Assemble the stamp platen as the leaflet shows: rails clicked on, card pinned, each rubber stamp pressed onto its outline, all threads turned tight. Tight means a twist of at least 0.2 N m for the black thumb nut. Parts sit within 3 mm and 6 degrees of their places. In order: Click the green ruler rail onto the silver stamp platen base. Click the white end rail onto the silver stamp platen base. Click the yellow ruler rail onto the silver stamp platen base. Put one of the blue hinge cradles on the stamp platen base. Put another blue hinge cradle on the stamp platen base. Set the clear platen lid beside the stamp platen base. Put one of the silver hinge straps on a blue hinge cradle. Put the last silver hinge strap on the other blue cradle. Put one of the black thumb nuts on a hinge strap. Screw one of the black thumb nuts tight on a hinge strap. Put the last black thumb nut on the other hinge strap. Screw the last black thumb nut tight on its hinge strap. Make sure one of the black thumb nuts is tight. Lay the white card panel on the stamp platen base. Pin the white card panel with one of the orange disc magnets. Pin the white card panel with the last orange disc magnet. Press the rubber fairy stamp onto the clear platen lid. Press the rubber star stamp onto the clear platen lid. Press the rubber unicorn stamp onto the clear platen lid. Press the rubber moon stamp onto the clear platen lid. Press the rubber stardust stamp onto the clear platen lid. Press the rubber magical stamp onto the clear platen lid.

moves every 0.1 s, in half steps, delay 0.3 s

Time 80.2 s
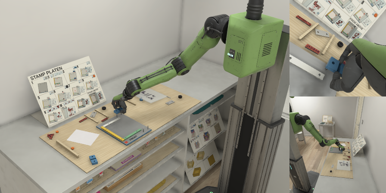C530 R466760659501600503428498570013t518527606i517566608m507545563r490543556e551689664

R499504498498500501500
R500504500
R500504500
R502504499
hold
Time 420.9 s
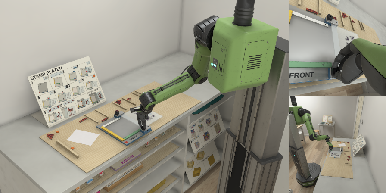C530 R500757619510599494479508597007t508538622i523558623m505563625r489543556e566681621

hold
Rt510523490
R508506498499500498500t509517493i499497499m501490495r500500501
R508506498499498498500t508502499i500504501m501498498r501499505
R508506498498494499500t507489502i500510502m501505500r500500507
R506506498496482501500t507486503i500510503m500506501r500498508
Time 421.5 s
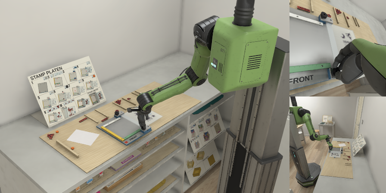C530 R500757619511599494486507599007t508538622i523558623m505563625r489543556e565681620

R504504499493466504500t506484503i500508502m500506502r500499505
R502504499489438511500t505482503i500503501m500503501r500499503
R502506501484410519500t504483503
R502500501485396521500t500498500
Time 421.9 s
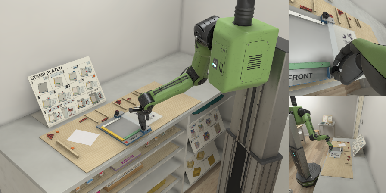C530 R501757619511599494476509597016t513536622i523568625m506568625r490541564e568679623

R506498498490400517500t498504500i500499500m500499500
R503498497494438510500
R499498498497476505500
hold
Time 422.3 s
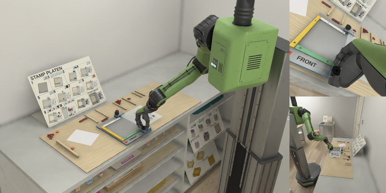C530 R501757619505599489421510560034t517520625i523570626m506570626r490541566e576666637

hold
hold
hold
R502502499
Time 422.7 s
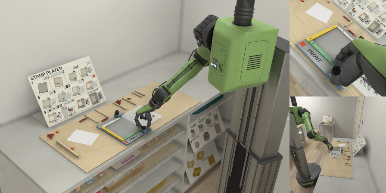C530 R501757618503599488411508544029t515524625i523569626m506569626r490541566e576664639

R502502501
hold
R500500500
hold
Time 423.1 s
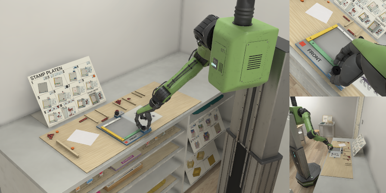C530 R501757619503599488411508544029t515524625i523569626m506569626r490541566e576664639

hold
R500500500502504499500t500506500i500493500m500494500
R502500499501508498500
Rt500506499i500493499m500494499
R502500499t500506500i500498499m500500499
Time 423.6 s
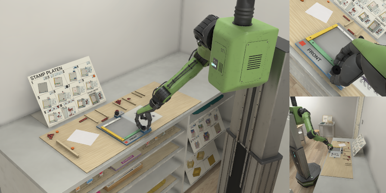C530 R501757619504599488411508545029t515524625i523569626m506568626r490541566e576664639

Rt500506498i499494498m500495498
Rt501517495i498489497m500490496r500500498
Rt502526490i498483495m499485494r500500497
Rt502527489i497482494m499484493
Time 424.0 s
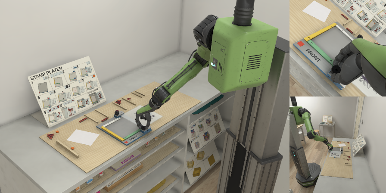C530 R501757619504599489412509548021t515530625i524565626m506566626r490541566e576664638

Rt502528488r500500497
Rt502524490i497485494m500486494r500500497
Rt502526490i497484494
Rt502526489i497483494m501484493r500501497
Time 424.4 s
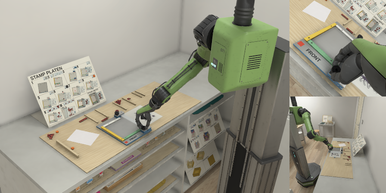C530 R501757619504599489412509548016t516532624i525563626m505564625r490541563e576664638

hold
Rr500501497
hold
hold
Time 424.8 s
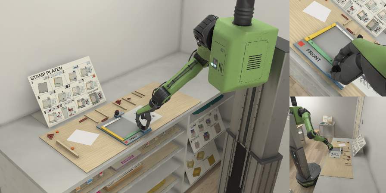C530 R501757619504599489412509548016t516532624i525563626m506564625r490541559e576664638

R502500499499510498500r500501498
R500500500499520498500
R500500500501524498500
R500500500501526496500
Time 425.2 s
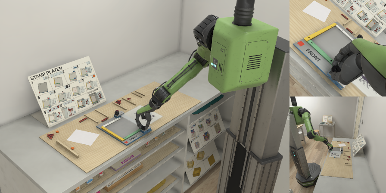C530 R501757619504599489413509548016t516533624i525563626m507565626r490542557e576665638

R500502500501526496500
R500502500503524495500
R502502501503524495500
R502502501503526495500t506520491i496485494
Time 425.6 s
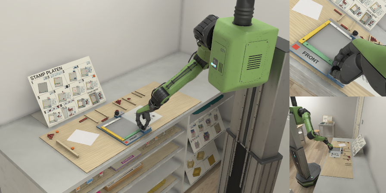C530 R501757619504599488423511563010t514539622i525563626m508565626r490543556e576668635

R502502501505526495500
R503502503505526495500
R503502503505526495500
R505504503504526493500t510520491i497487495
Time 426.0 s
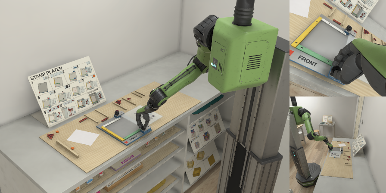C530 R501757618506599490438512578009t511539621i524561625m508566626r490543556e574672632

R505504503504526493500
R505504503504526493500t512520491m497482492
R505504503505526495500
R505504505505526495500t513521491
